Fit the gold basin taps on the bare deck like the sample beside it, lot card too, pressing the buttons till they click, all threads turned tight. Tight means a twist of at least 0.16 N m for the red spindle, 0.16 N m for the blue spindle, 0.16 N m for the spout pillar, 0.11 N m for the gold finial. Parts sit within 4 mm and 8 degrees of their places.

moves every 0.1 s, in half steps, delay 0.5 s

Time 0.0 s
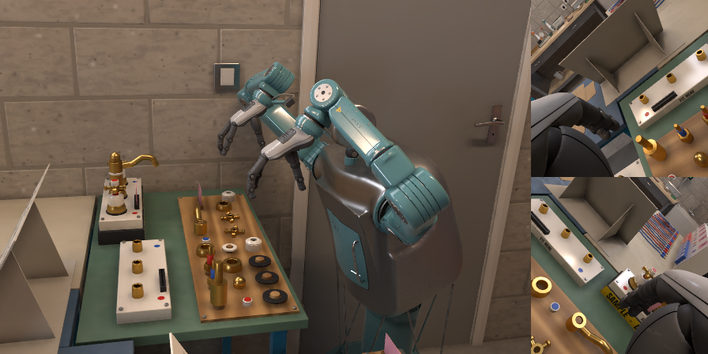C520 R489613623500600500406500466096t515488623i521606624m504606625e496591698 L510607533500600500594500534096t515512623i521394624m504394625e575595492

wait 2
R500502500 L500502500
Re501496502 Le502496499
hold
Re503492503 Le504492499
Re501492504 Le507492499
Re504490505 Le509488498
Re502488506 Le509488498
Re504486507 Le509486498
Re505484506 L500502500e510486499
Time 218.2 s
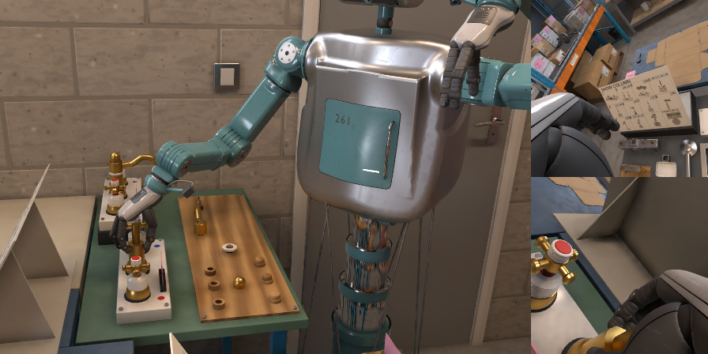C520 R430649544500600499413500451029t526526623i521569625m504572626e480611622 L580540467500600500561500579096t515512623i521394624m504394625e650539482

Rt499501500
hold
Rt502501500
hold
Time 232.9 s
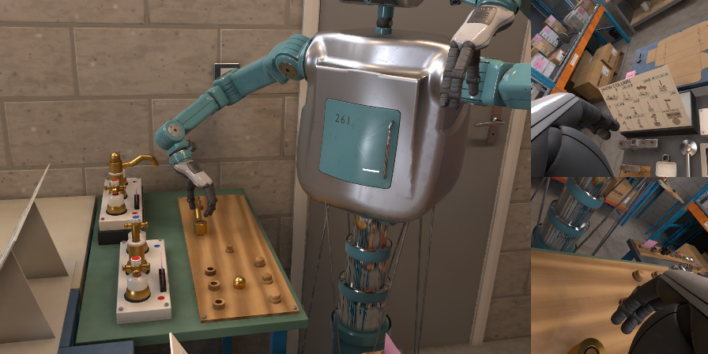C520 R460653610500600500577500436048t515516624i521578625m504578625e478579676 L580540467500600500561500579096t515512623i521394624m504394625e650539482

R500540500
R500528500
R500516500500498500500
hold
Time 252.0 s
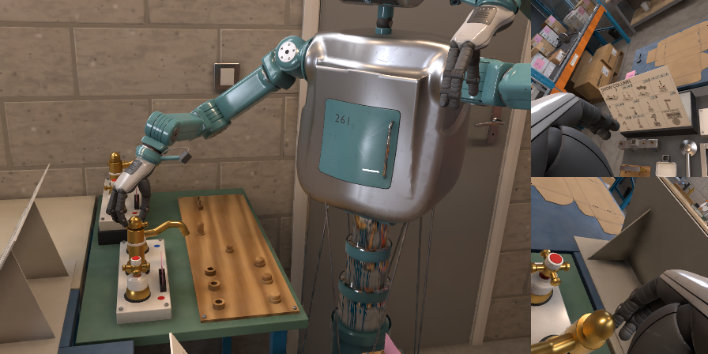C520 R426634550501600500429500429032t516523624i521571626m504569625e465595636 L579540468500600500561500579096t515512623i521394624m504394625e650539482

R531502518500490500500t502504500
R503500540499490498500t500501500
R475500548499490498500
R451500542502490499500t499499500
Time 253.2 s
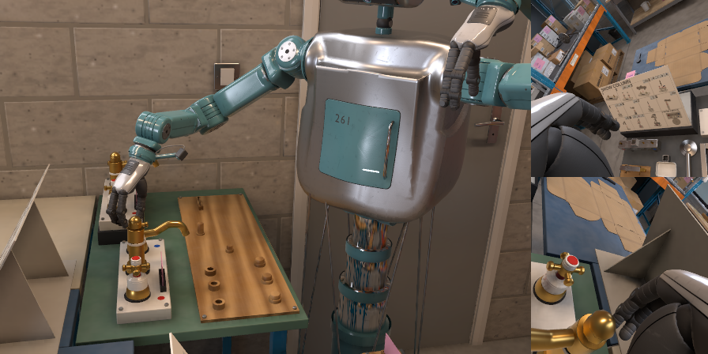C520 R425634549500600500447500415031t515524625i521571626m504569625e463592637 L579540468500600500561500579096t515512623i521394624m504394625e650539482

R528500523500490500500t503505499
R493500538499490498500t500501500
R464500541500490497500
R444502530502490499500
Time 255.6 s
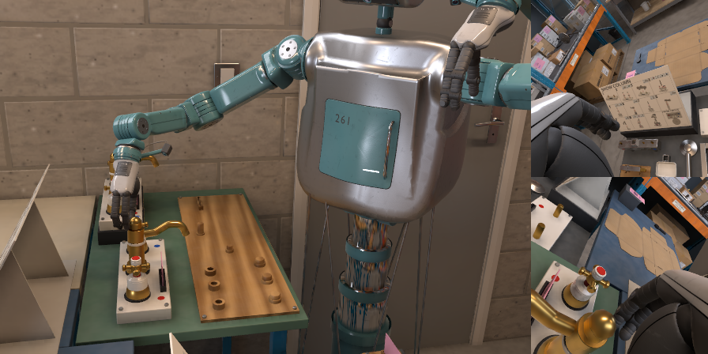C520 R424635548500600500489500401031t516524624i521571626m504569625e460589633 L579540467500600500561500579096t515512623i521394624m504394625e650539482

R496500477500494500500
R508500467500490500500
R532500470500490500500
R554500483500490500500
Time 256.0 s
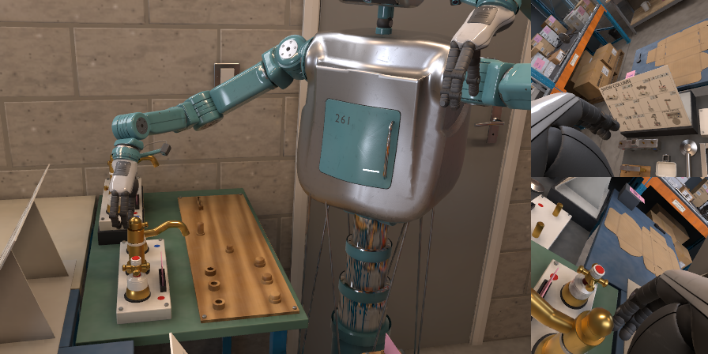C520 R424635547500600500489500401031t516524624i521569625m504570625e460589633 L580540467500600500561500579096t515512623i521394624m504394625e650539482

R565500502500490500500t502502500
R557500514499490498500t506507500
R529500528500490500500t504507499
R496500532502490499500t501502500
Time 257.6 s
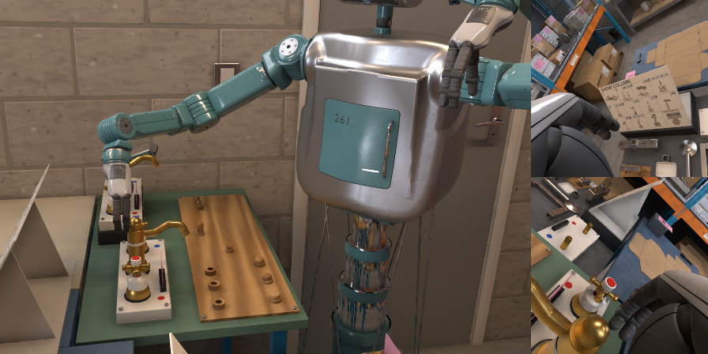C520 R424635543501600500516500401030t515524624i521570625m504569625e459588623 L579540467500600500561500579096t515512623i521394624m504394625e650539482

R457500518502490499500
R443500498502490499500
R436502481501492502500m499495499
R450502469501492502500m500491499
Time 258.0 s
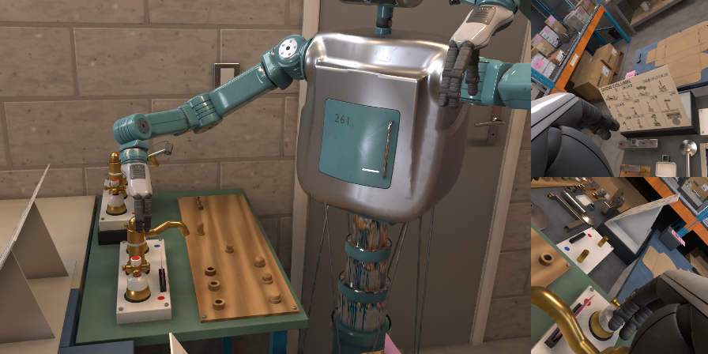C520 R436635545500600500524500403033t514522624i521569625m504570625e460589630 L580540468500600500561500579096t515512623i521394624m504394625e650539482

R479502466500490500500m500496500
R515500471500490500500i499497500m500499500
R545500488501490502500i500499500m500501500
R557500509501490502500
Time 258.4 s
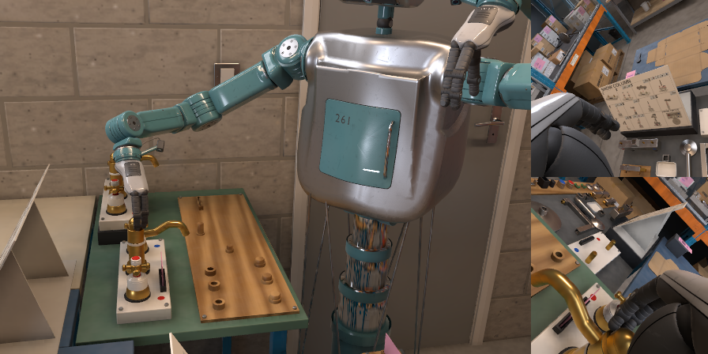C520 R430635548501600500531500405035t516524624i522571625m504577626e459588628 L580540467500600500561500579096t515512623i521394624m504394625e650539482

R556500528500490500500i500501500
R544500536499490498500t507506500i500501500
R514500538499490498500t504506500
R481502527499490498500t501502500
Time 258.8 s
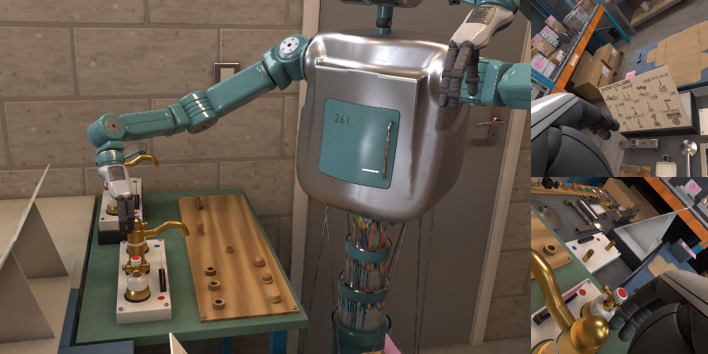C520 R425635542501600500538500408030t515524624i521570625m504568625e458586616 L579540467500600500561500579096t515512623i521394624m504394625e650539482

R454502508500490500500t499500500
R443500486502490499500t499499500
R443500467501492502500
R462502464501492502500m499491498
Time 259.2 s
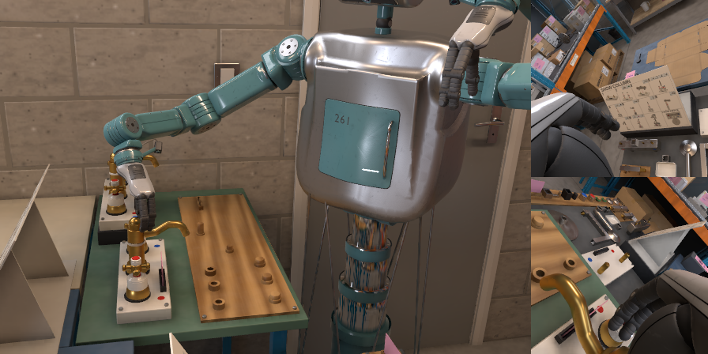C520 R435635546500600500545500411032t515523624i521570625m504570625e459589626 L580540468500600500561500579096t515512623i521394624m504394625e650539482

R496502483501490502500i499493499m500496499
R526500499501490502500m500499500
R530498511500490500500i500499500m500501500
R522500513500492500500
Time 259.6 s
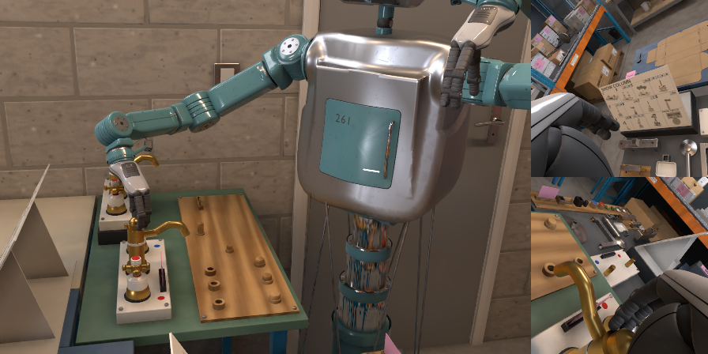C520 R429635548501600500552499415035t515524625i522572626m505577627e458586620 L580540467500600500561500579096t515512623i521394624m504394625e650539482

hold
hold
hold
hold
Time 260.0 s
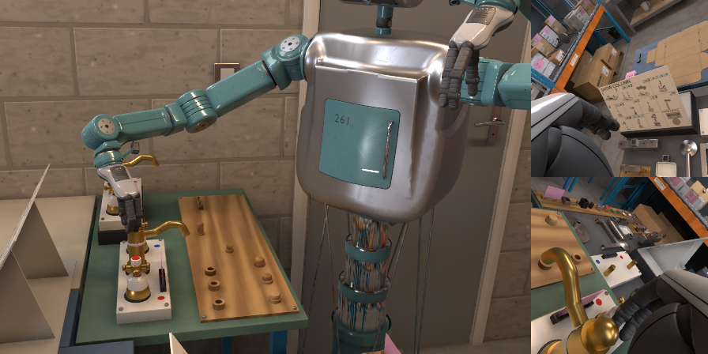C520 R427635544500600500558500419030t515524625i521570625m504569625e458584612 L579540467500600500561500579096t515512623i521394624m504394625e650539482

R502500499500502500500t500505500i500495500m500496500
R500500497500504500500
R499500498500504500500t500505500i500495500m500496500
R500500500500506500500t500500499i500499500m500495500
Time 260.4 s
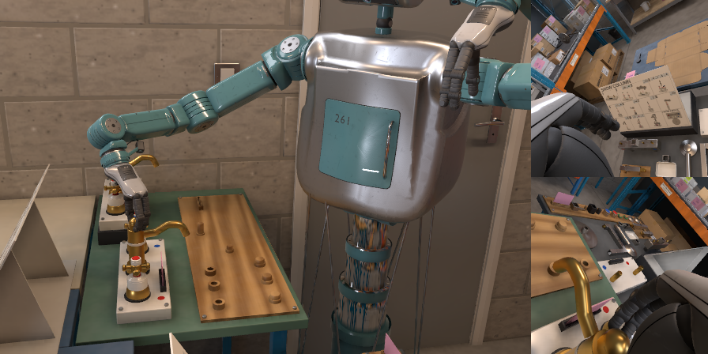C520 R430635545500600500561500421031t515524625i521570625m504570625e458585615 L579540467500600500561500579096t515512623i521394624m504394625e650539482

R500500500500514500500m500498500
R500500500500522500500t501512497i499492498m500498499e499504530
R500500500500532500500t502523494i499486496m500495498
R500500500500538500500t502523494
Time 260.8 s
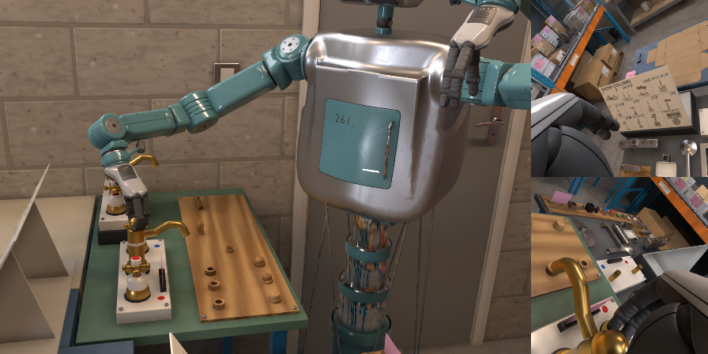C520 R430635545500600501559500420026t515526625i521566626m504567625e458586615 L580540467500600500561500579096t515512623i521394624m504394625e650539482

R499498498498548501500m500494497
R500498497498554501500t504522493i499486495m501493497
R500498497497556500500t506524492i499485495m501492497
R497498497499554498500t507527491i499484494m501491497
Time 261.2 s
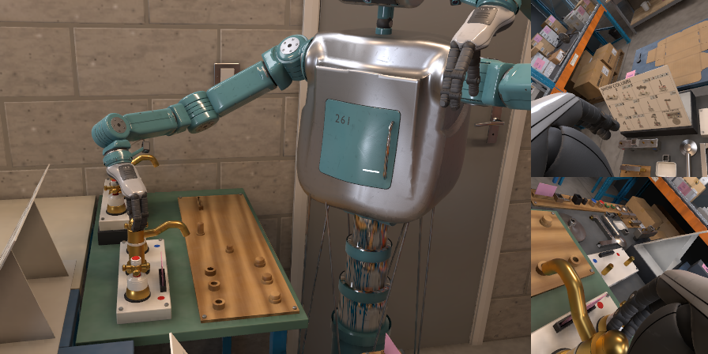C520 R430635545500600501549501413023t515527624i521565625m504566625e458586619 L580540467500600500561500579096t515512623i521394624m504394625e650539482

R497498497500544500500t509528490i498483494m500490496
R497496497500532500500i498484494
R496496498500518500500
hold
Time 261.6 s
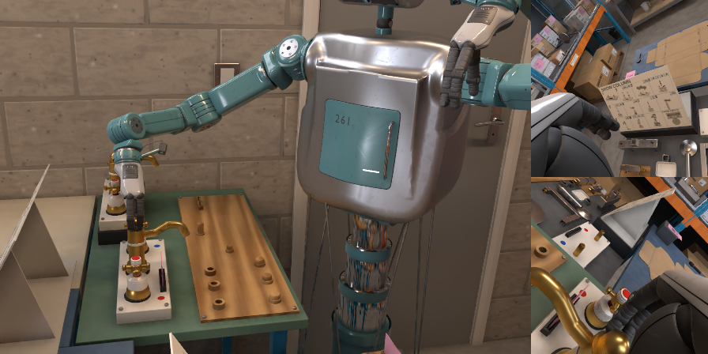C520 R430635545500600500516500401021t512528624i522563625m504566625e459588628 L580540468500600500561500579096t515512623i521394624m504394625e650539482

R496498498498502501500t511529489
hold
hold
R496496498500502500500t509522493i498488496m501493497
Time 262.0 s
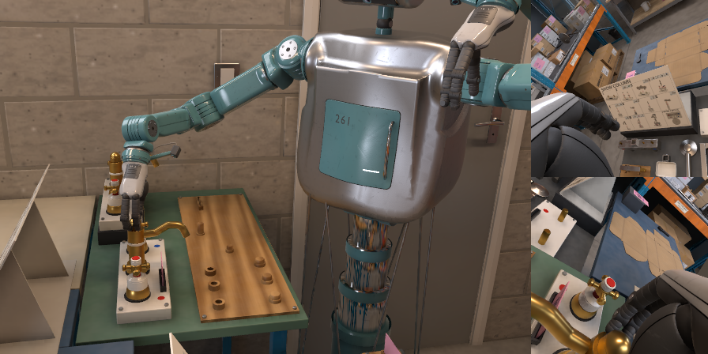C520 R430635545500600500488500401021t511528624i522563625m504566625e461589633 L580540467500600500561500579096t515512623i521394624m504394625e650539482

R496496498500504500500t503508498i499496499m500497499
R496496498500506500500t500499500i500501500m500501500
Rt500499500i500501500
R497498500500504500500t500499500i500502500m500502500
R500494500t500499500i500502500m500503500
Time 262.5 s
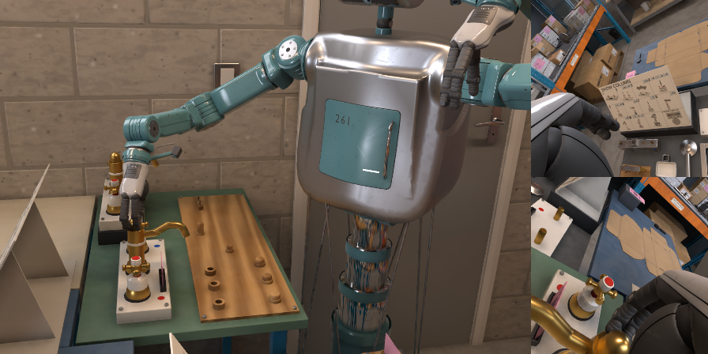C520 R430635545500600500486500401021t511529624i522563625m504566625e461590634 L580540468500600500561500579096t515512623i521394624m504394625e650539482

R500476500500498500500t501495500i500506500m500506500
R504458499500494500500t503495500i500507500
R526460491503494500500t504496500i499505500m500503500
R551474480t503499500
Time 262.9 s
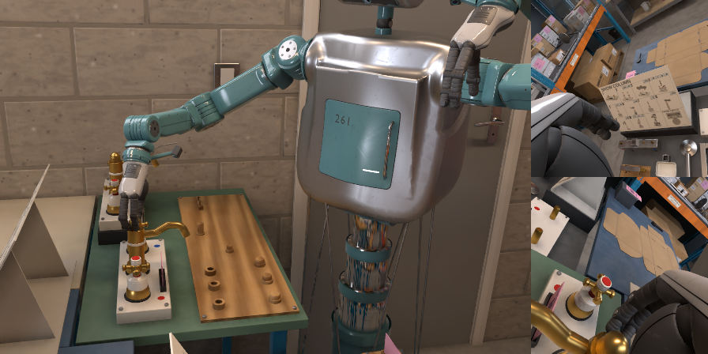C520 R430635545500600500484500401025t511526624i522565625m504566625e461590634 L580540467500600500561500579096t515512623i521394624m504394625e650539482

R573498469
R585514464t501501500
R576518469499500498500
R554514480
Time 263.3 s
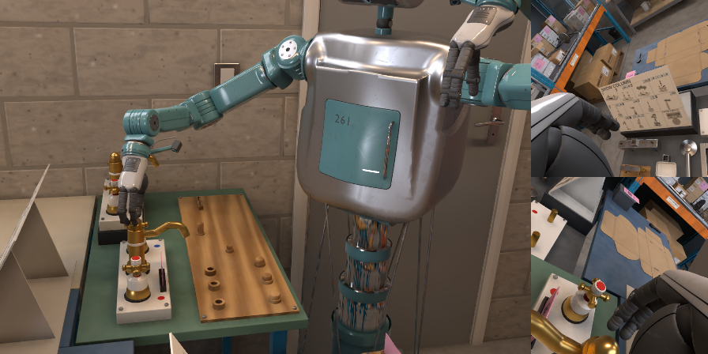C520 R430630544500600499485499401034t512522624i522570625m504572625e460588634 L580540467500600500561500579096t515512623i521394624m504394625e650539482

R528508489
hold
hold
R500500500
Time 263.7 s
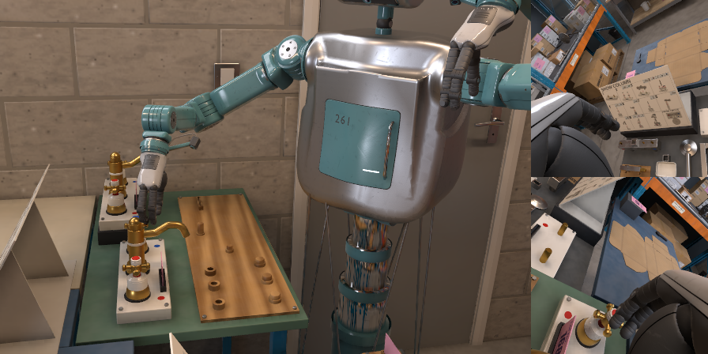C520 R444628539500600500486500401037t514521624i521572625m504572625e461591632 L580540467500600500561500579096t515512623i521394624m504394625e650539482

R500502500
R494514500
R490526501
R492530507
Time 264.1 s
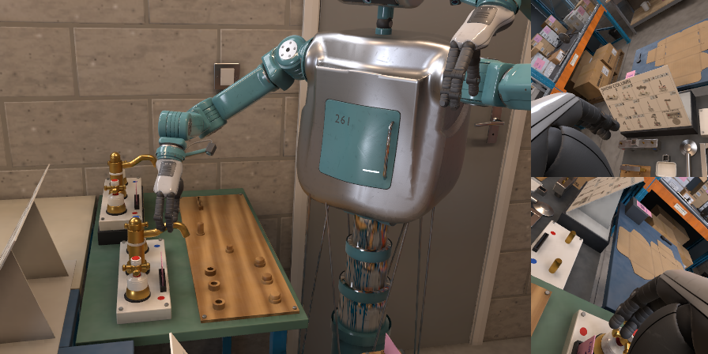C520 R452630536500600500486500401036t515521624i521572625m504572625e463593630 L580540467500600500561500579096t515512623i521394624m504394625e650539482

R496524511
R497514515
R500504516
R501502510
hold
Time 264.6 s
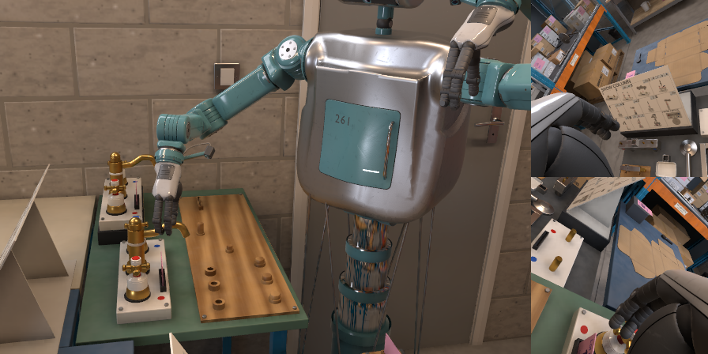C520 R451633536500600500486500401036t515521624i521572625m504572625e463594630 L580540467500600500561500579096t515512623i521394624m504394625e650539482

hold
R502480493t500499500
R507462489
R531456500
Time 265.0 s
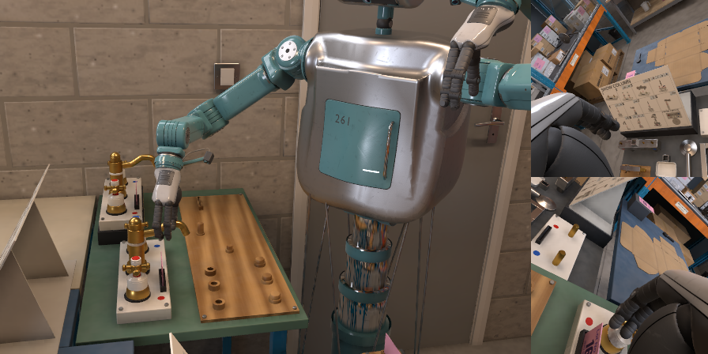C520 R450636538500600500486500401035t515522624i521572625m504572625e464594633 L580540467500600500561500579096t515512623i521394624m504394625e650539482

R558462516
R580474529
R591488533
R594496533
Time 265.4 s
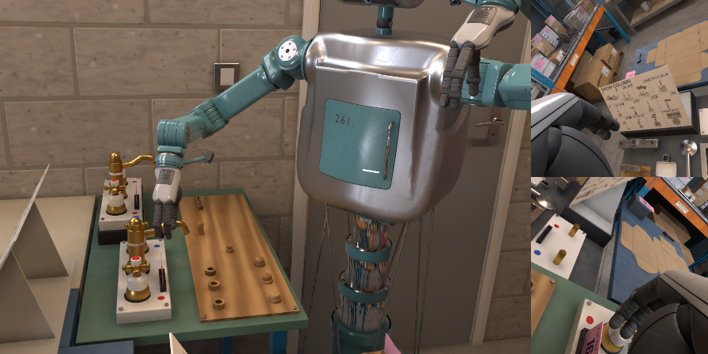C520 R450635538500600500486500401036t515522624i521572625m504572625e463594633 L580540467500600500561500579096t515512623i521394624m504394625e650539482

R591498533
R575498526
R554496520
R529498509
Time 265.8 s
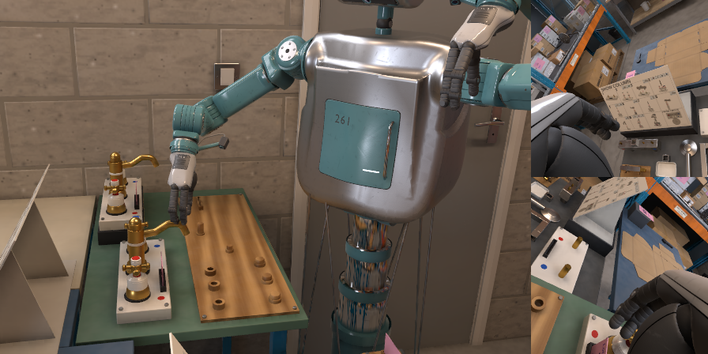C520 R461627541500600500486500401036t515521624i521572625m504572625e463593636 L580540467500600500561500579096t515512623i521394624m504394625e650539482

hold
hold
hold
hold
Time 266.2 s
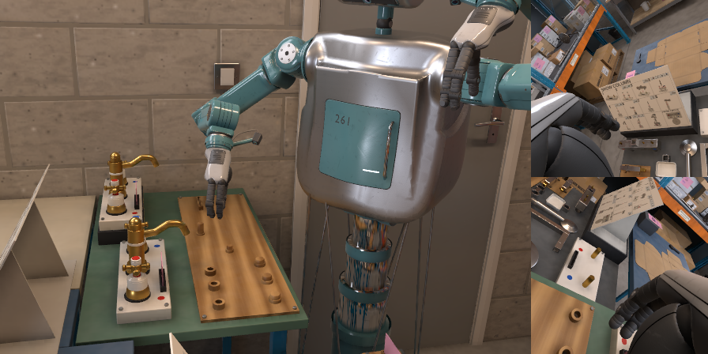C520 R480626547500600500486500401036t515521624i521572625m504572625e466595640 L580540467500600500561500579096t515512623i521394624m504394625e650539482

hold
hold
hold
hold
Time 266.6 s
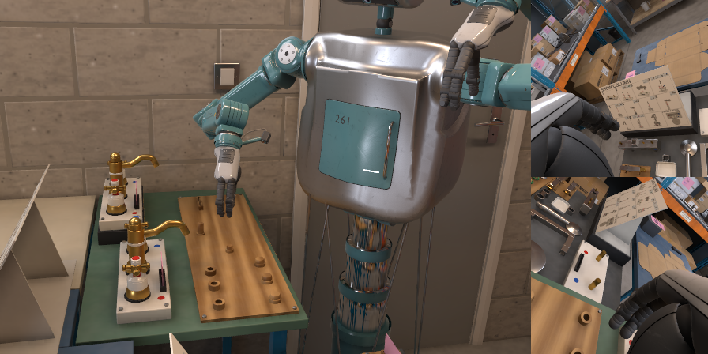C520 R483626549500600500486500401036t515521624i521572625m504572625e467596640 L580540467500600500561500579096t515512623i521394624m504394625e650539482

hold
hold
hold
hold
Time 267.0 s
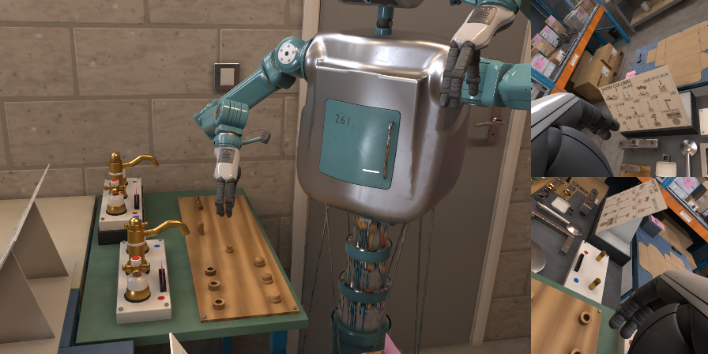C520 R483626549500600500486500401036t515521624i521572625m504572625e467596640 L580540467500600500561500579096t515512623i521394624m504394625e650539482

hold
hold
hold
hold
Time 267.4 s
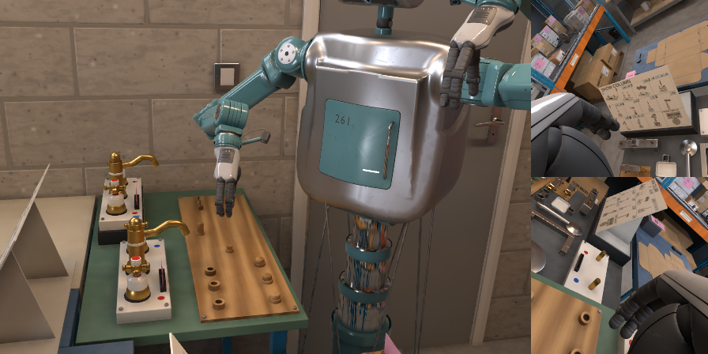C520 R483626549500600500486500401036t515521624i521572625m504572625e467596640 L580540467500600500561500579096t515512623i521394624m504394625e650539482

done
